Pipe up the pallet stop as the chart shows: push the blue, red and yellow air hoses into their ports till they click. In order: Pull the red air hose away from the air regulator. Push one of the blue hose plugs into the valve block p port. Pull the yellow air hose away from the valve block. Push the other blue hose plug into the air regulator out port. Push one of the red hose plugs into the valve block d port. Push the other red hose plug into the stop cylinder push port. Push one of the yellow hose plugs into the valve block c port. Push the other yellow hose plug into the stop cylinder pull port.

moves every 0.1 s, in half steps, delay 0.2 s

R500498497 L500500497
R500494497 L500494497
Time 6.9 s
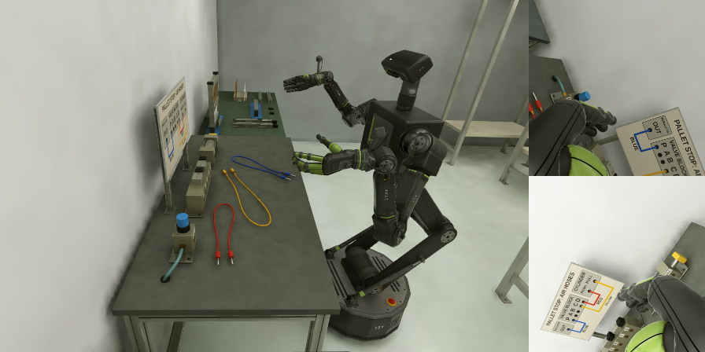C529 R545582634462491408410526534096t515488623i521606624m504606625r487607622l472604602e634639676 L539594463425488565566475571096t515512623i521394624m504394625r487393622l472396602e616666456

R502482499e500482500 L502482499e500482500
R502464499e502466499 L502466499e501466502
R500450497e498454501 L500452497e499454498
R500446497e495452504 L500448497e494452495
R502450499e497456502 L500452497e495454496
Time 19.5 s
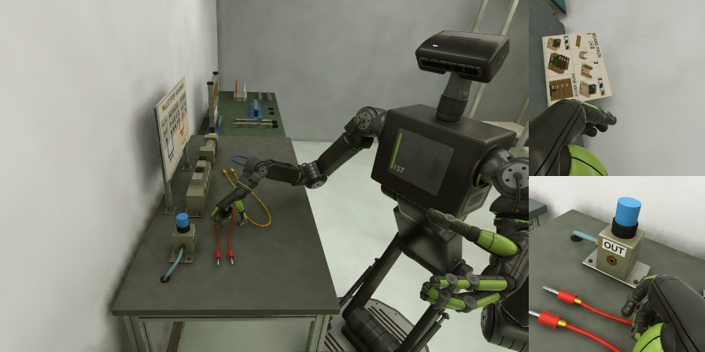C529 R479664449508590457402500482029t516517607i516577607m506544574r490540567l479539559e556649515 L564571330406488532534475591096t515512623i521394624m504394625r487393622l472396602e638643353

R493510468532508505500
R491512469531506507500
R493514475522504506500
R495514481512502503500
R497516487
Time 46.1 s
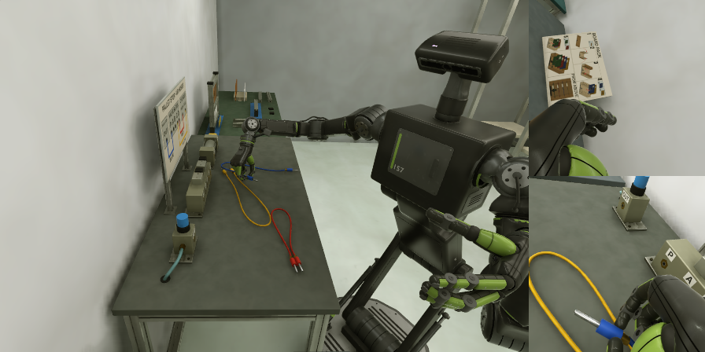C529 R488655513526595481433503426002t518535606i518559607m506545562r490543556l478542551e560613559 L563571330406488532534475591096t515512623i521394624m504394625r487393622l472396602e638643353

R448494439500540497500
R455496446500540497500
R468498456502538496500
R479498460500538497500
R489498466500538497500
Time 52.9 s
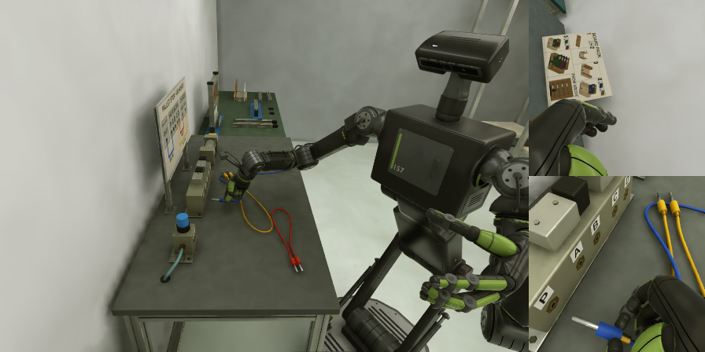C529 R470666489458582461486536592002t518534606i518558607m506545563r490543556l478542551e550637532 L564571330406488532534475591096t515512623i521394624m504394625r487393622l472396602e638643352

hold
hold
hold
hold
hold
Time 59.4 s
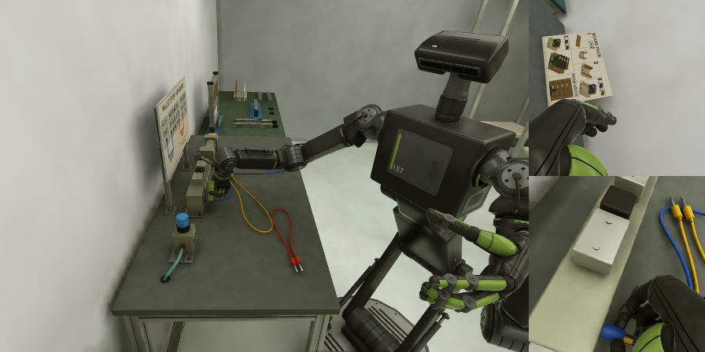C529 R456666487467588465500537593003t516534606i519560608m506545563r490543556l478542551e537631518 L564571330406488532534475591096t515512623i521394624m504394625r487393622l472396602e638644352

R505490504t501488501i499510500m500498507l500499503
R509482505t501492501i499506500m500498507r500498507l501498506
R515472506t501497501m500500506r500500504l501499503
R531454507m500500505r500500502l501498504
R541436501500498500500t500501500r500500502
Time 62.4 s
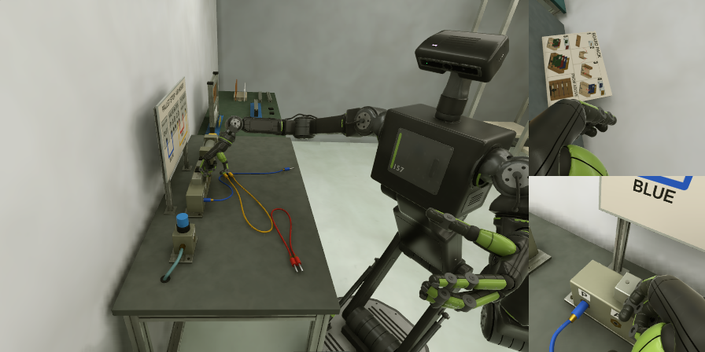C529 R461650511520587455406504465019t517523607i517571608m506543574r490540566l478539559e548612551 L563571330406488532534475591096t515512623i521394624m504394625r487393622l472396602e638643353

R557534593498490501500
R552532583
R541528569
R519522544
R500516523
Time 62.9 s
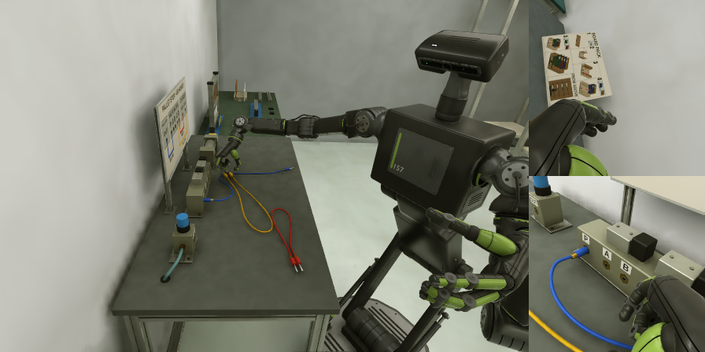C529 R474660536524586456413500451019t517523607i517571608m506543574r490540566l478539559e555613556 L564571330406488532534475591096t515512623i521394624m504394625r487393622l472396602e638643353

R495508509
R498500501
hold
hold
hold
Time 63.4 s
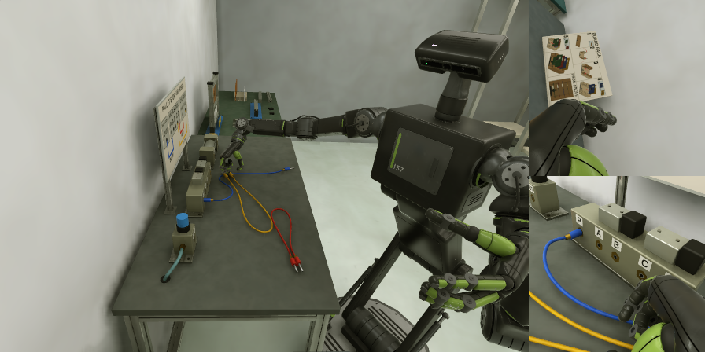C529 R474663541525586456413500451019t517523607i517571608m506543574r490540566l478539559e552613554 L563571330406488532534475591096t515512623i521394624m504394625r487393622l472396602e638643353

hold
hold
R503496498
hold
hold
R505500496502498503500
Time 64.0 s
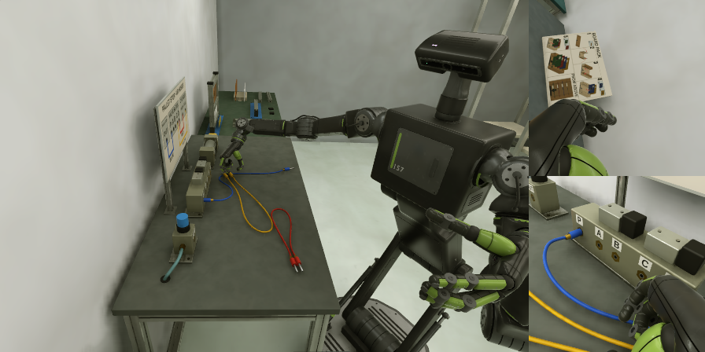C529 R474663541525586456413500451019t517523607i517571608m506543574r490540566l478539559e552613554 L563571330406488532534475591096t515512623i521394624m504394625r487393622l472396602e638643353

R508506491506498505500
R510512487513500507500
R511514484521500511500
R511516481527500515500
R512520480528498516500
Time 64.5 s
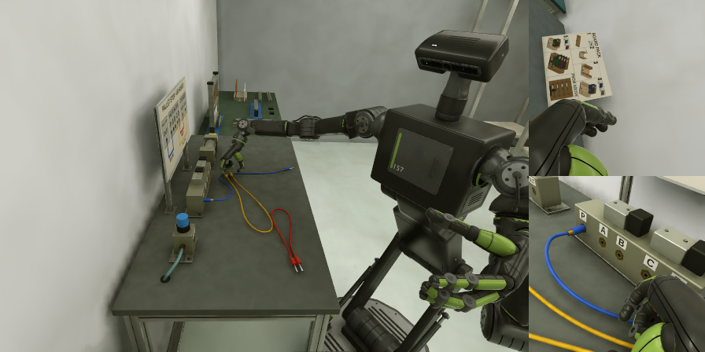C529 R475665539521591463413500451019t517523607i517571608m506543574r490540566l478539559e558614558 L563571330406488532534475591096t515512623i521394624m504394625r487393622l472396602e638643353

R512522480528498516500
R512522483525500516500
R509522488516500511500
R507522492
R504518495501500502500
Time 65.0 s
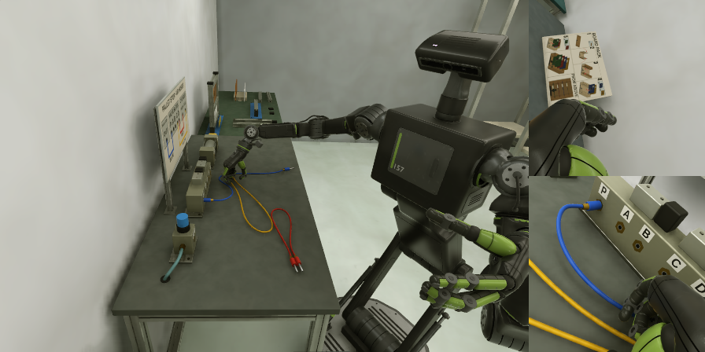C529 R477672536508599487413500450019t517523607i517571608m506543574r490540566l478539559e567616562 L564571330406488532534475591096t515512623i521394624m504394625r487393622l472396602e638643353

R503516498
R503512498
R504508499e498498501
hold
hold
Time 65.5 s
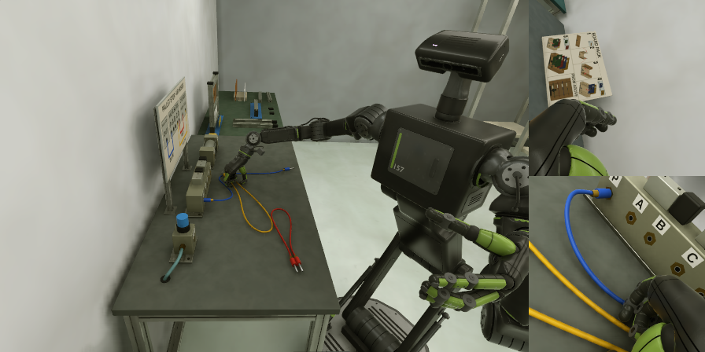C529 R477676535506599488413499451019t517523607i517571608m506543574r490540566l478539559e568617561 L564571330406488532534475591096t515512623i521394624m504394625r487393622l472396602e638643353

hold
Rt501505500i501495500
hold
hold
Ri500495500
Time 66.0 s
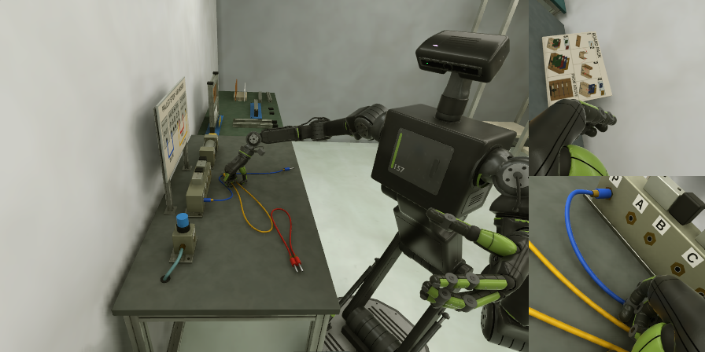C529 R477676535506599488413499451017t517525607i517570608m506543574r490540566l478539559e568617561 L564571330406488532534475591096t515512623i521394624m504394625r487393622l472396602e638643353

Rt500501500i500495500
Rt500501500i500499500
Rt500502499i501495498
Rt501511495i503486494m500500498r500501498l501501498
Rt502519490i504478488m500500497r500500497
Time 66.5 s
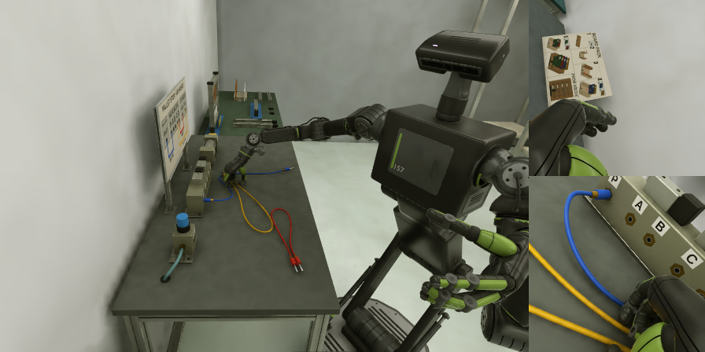C529 R477676535505599488413499451012t517529607i517568608m506543574r490540566l478539559e568617561 L564571330406488532534475591096t515512623i521394624m504394625r487393622l472396602e638643353

Rt502520490i504479488m500500497l501501497
Rt502514494i502485493m500500497r500500497
R507504499t501512495i500488495m500500497r500500497l500500498
R506504501t501510495i501489495m500500497l500500498
R504504502t501508496i501490496m500500497r500500497l500500498
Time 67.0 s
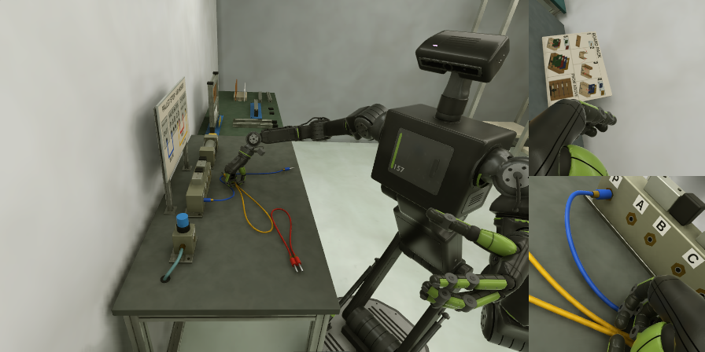C529 R477676534506599488413499450000t518538604i519558606m506543569r490540562l479540556e568617561 L564571330406488532534475591096t515512623i521394624m504394625r487393622l472396602e638643353

R507504499t500505497i500492497m500500497l500501498
R509504495t500503498i500494498m500500497r500501497l500501498
R514506492t501502499i501495499m500500497r500501497l500501498
R522506483t501501500i501496499m500501498l500501498
R530506477500500497500t500501500i500497499r500502499
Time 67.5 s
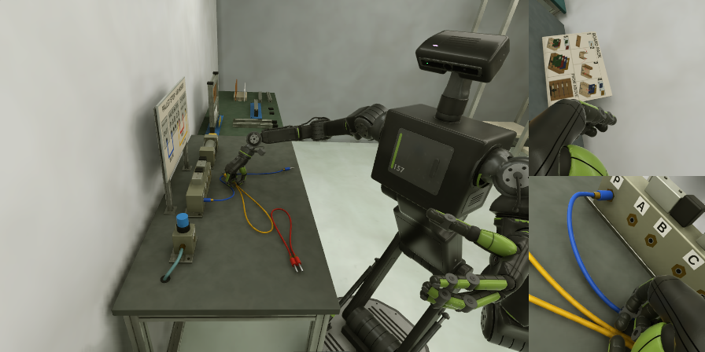C529 R478676534505599488413499451000t517537605i518558607m506544565r490541558l478541553e569617562 L564571330406488532534475591096t515512623i521394624m504394625r487393622l472396602e638643353

R539506472500508497500t501500500i500498500m500501501r500501501l501500501
R549508469502518496500m500500503r500500503l501499502
R556508471502528496500i500499500m500499504r500499504l501499503
R559508475500532497500t500499500m500499504l500499503
R560508479500534497500m500500504r500499503l500499503
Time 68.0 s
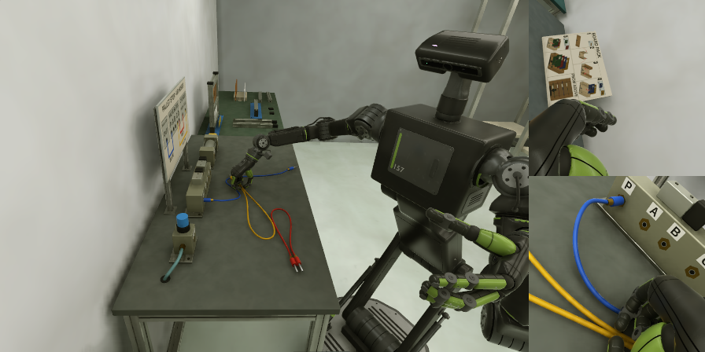C529 R487676527504599487407499462000t518536605i518558607m506544566r490541559l479541554e578617565 L564571330406488532534475591096t515512623i521394624m504394625r487393622l472396602e638643353

R559508482502536496500t499499501m500500503
R562510485502536496500t500496501i500503500m500500506r500499505l500499504
R560510489500534497500t500496501i500504500m500499504
R541508494500522497500m500500502r500500502l500500502
Ri500500501m500500501r500500501l501500501
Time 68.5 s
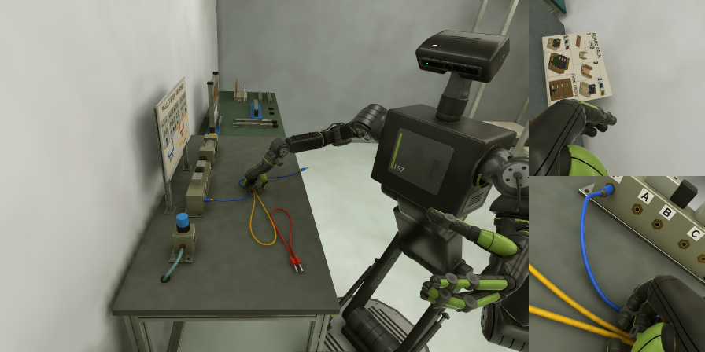C529 R501675523499599486400498494005t518533606i518564607m506543573r490540565l478539559e595625563 L564571330406488532534475591096t515512623i521394624m504394625r487393622l472396602e638643353

Ri500498501
R500500500500500500500i500497501
Ri500496501
hold
Ri500497500
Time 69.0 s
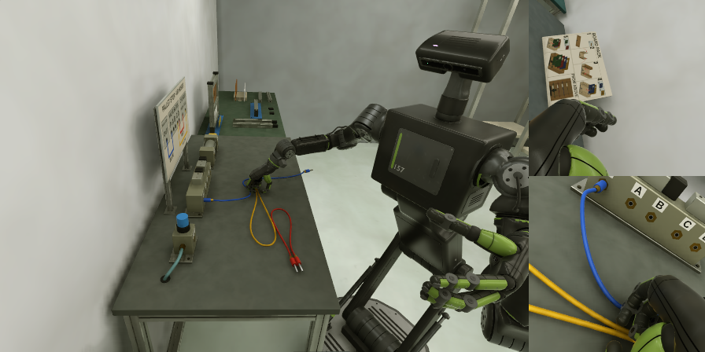C529 R502675522498599486400498497007t518531606i518564608m506543574r490540566l479539560e596626562 L564571330406488532534475591096t515512623i521394624m504394625r487393622l472396602e638643353

hold
Rt499498500i499500499
R504498499t499492500i498506499
R503492498i498508499
R501488489i499508499
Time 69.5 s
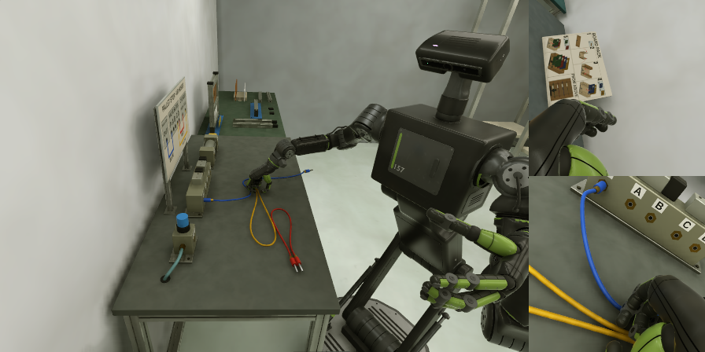C529 R502675522499599486400498497009t517529606i517565608m506543574r490540566l479539560e596626562 L564571330406488532534475591096t515512623i521394624m504394625r487393622l472396602e638643353

R502488476i499503500
R501492466
R502492460i500498500
R503496462
R501498469i500499500
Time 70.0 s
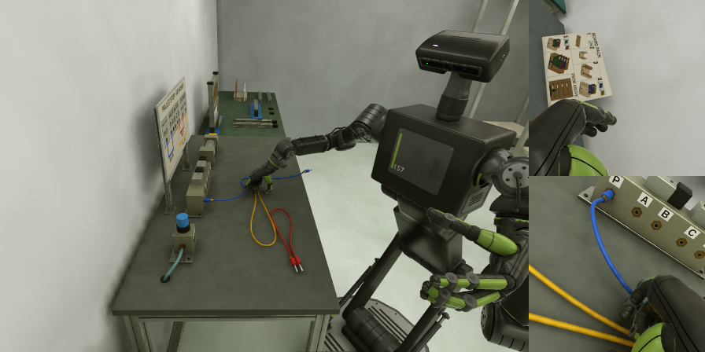C529 R503673516499599486400499497018t517524606i517571608m506543574r490540566l479539560e594628561 L564571330406488532534475591096t515512623i521394624m504394625r487393622l472396602e638643353

R502500476
R502500480
R502502483
R502504483
R502506486
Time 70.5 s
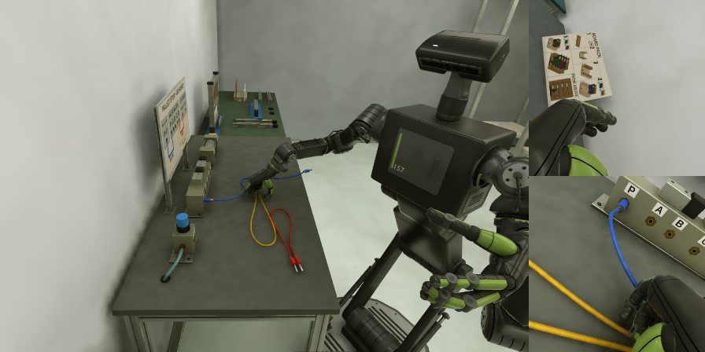C529 R503674509499599485400499497018t517524606i517570608m506543574r490540566l479539560e591630559 L564571330406488532534475591096t515512623i521394624m504394625r487393622l472396602e638643353

R503508488
R501510492
R501510494
R500508497
R503510498
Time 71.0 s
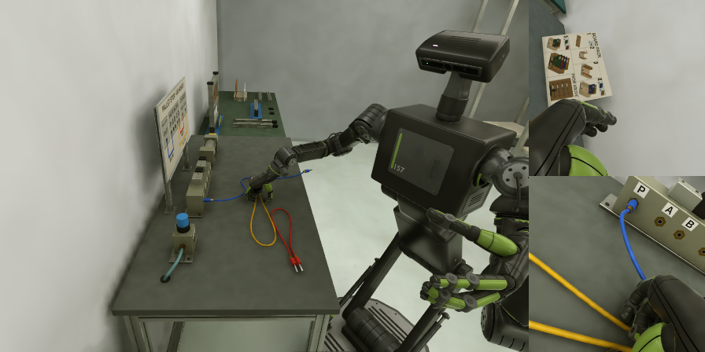C529 R503676506499599485400498497018t517523606i517570607m506543574r490540566l479539560e591632558 L564571330406488532534475591096t515512623i521394624m504394625r487393622l472396602e638643353

R503510500
R503510500
Rt501500501
hold
Rt501502501i500498501
Rt501504501i500496501
R503508500
R504508499t501504501i501495501
